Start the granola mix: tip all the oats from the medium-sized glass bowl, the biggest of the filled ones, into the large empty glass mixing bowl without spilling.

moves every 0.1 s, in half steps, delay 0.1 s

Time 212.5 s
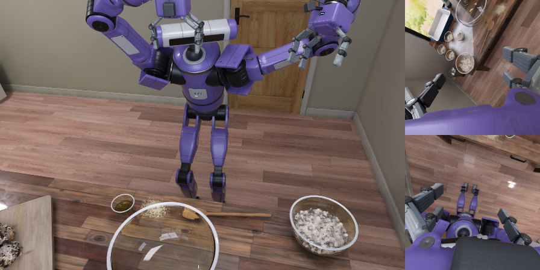C537 R477579472500600500401500516128e411559504 L579584443467579447449532580128e618597530

hold
L498506494500498500500
L495516487502496499500
L489534474506492498500
L483556459507488495487
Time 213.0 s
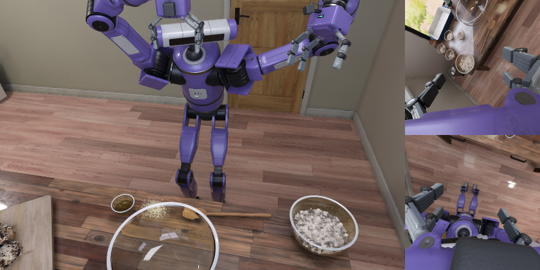C537 R477579472500600500401500516128e411559504 L578586441469579447447532579128e618597530

L478570446507486495500
L474578441509484494480
L473580440509482494500
L475582439509480494480
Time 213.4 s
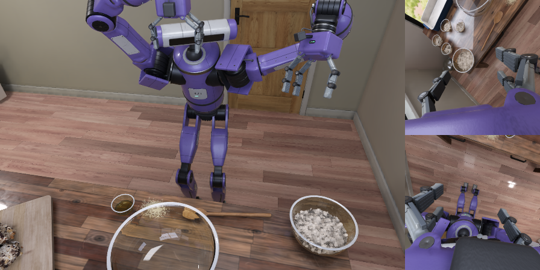C537 R477579472500600500401500516128e411559504 L574602429478584450440529574102e617598524

L475582439509480494500
L475582439509482494481
L476582441509482494500
L479584442510480494481e480548424
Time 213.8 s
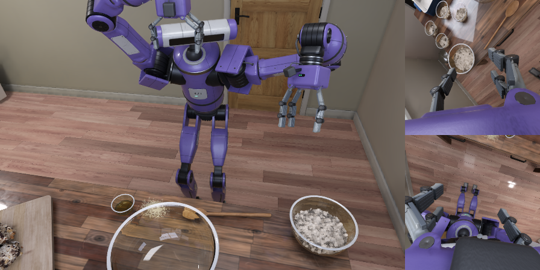C537 R477579472500600500401500516128e411559504 L568620415489588453431527567076e616606508

L479584444510480494500e476544430
L482586445509480494482
L485590448510480494500
L488590449510480494500
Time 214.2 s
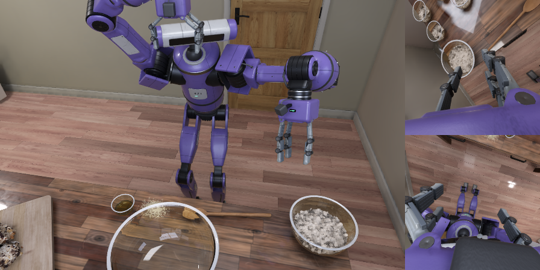C537 R477579472500600500401500516128e411559504 L564639403500592460422525557050e610616492

L493584455509480494500
L498576464509482494500
L503560475507486495500
L503540486503492497500
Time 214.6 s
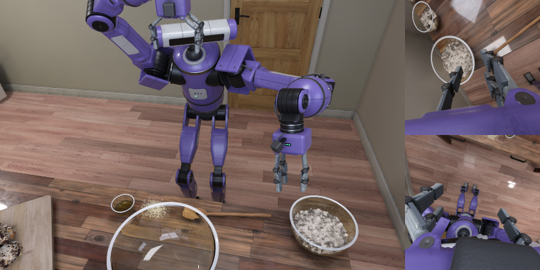C537 R477579472500600500401500516128e411559504 L563657394509594468416524548050e603625481

L502520495501496497500
hold
hold
hold
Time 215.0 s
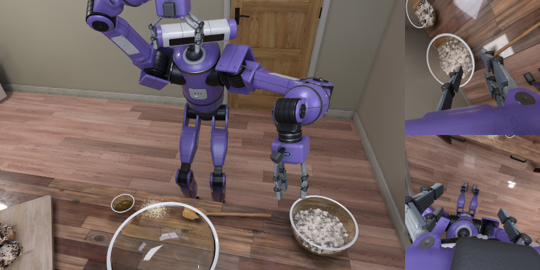C537 R477579472500600500401500516128e411559504 L563661393511594469415525546050e602627478

hold
L502510495
L504524490
L505542485
L506552483
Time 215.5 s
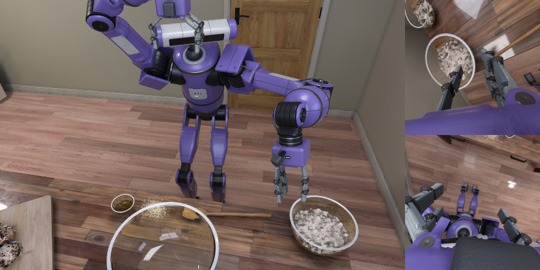C537 R477579472500600500401500516128e411559504 L564665391511594469415525546050e602628478

L508554482498500501500
L506548483
L505540485
L502532488500500500460
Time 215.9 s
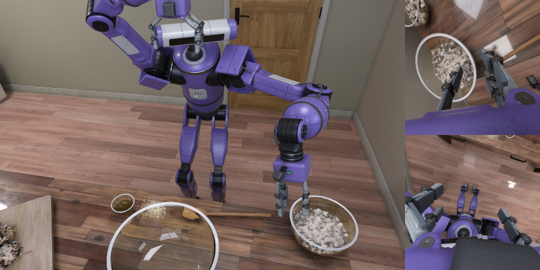C537 R477579472500600500401500516128e411559504 L565676387511594468415525546050e601633478

L503522492500500500460
L503514497500500500460
hold
L498502501500500500460
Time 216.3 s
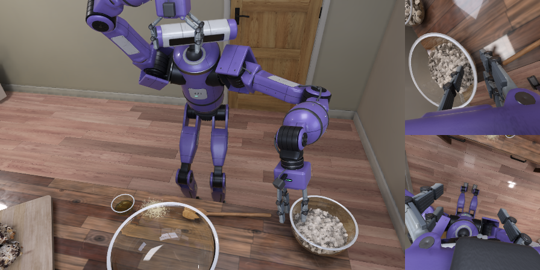C537 R477579472500600500401500516128e411559504 L566680386511594469415525546038e601635477

L498500501500500500470
hold
hold
hold
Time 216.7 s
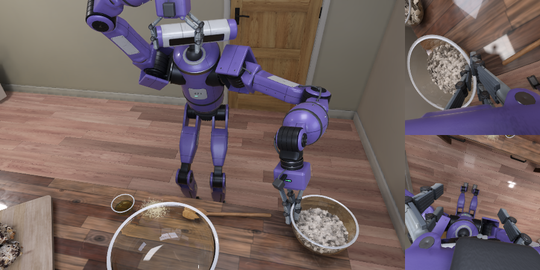C537 R477579472500600500401500516128e411559504 L566681386511595469415525546005e601635477

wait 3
L500496500
hold
hold
L500482500
L500466500
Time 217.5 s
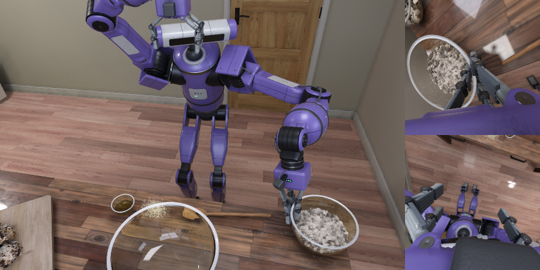C537 R477579472500600500401500516128e411559504 L566680386510595470414524546004e601635477

L497436499
L490410502496502495500
L476394505496510495500
L460398508496518495500
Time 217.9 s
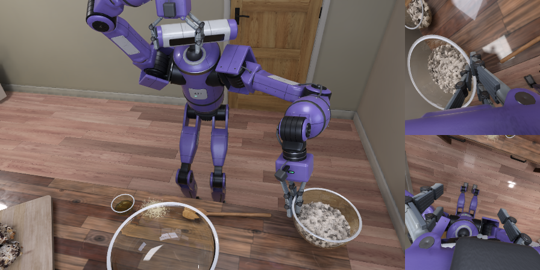C537 R477579472500600500401500516128e411559504 L565669386509595469414523546005e599631476

L436416507498522496500
L417432503498522496500
L405448500497520497500
L399458500497518497500
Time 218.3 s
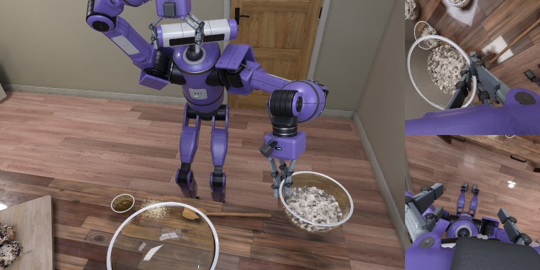C537 R477579472500600500401500516128e411559504 L552651387505595469422523558005e593626470

L396464499496516502500
L395468495496514506500
L395470495498512512500
L395472497499510518500
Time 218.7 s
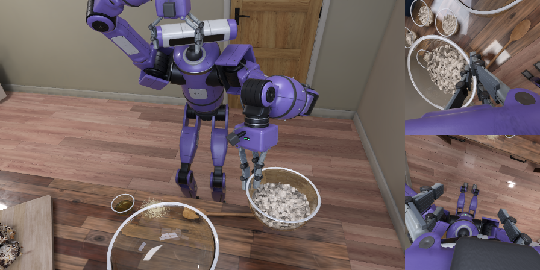C537 R477579472500600500401500516128e411559504 L529643386498595468429521567005e580624461

L395470497499510520500
L396470494498510522500
L395472495498510522500
L396476494500510522500
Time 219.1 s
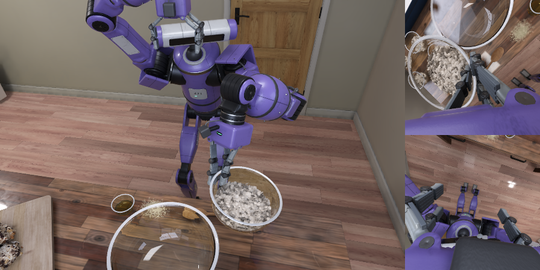C537 R477579472500600500401500516128e411559504 L506638385480594471432508573004e568624455

L394476493500508522500
L396478493500508522500
L394478493501508519500
L396480493501508519500
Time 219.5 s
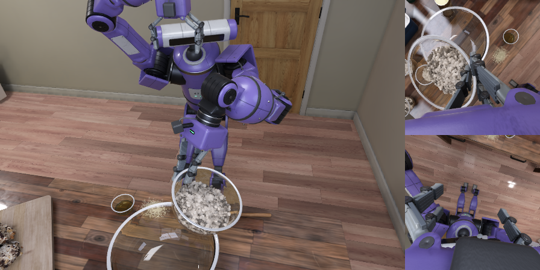C537 R477579472500600500401500516128e411559504 L483634383462589476437494578004e554624451

L393480492499508520500
L395482491500508517500
L393484492499506513500
L395488491497504510500
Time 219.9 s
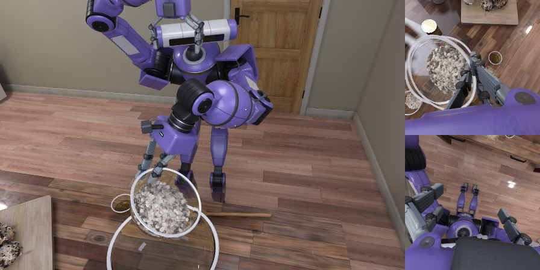C537 R477579472500600500401500516128e411559504 L459631381447583483444482581004e537622449

L401490490499502507500
L412490490
L437492493
L462492496494498500500
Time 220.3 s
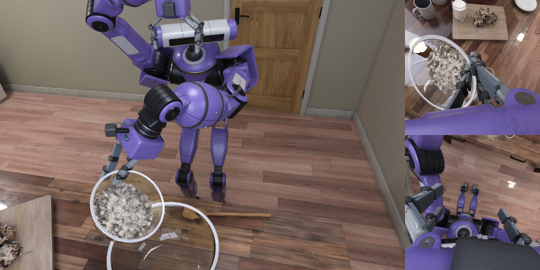C537 R477579472500600500401500516128e411559504 L437630379442580486448476582004e516615451

L488494496
hold
L504496498
hold
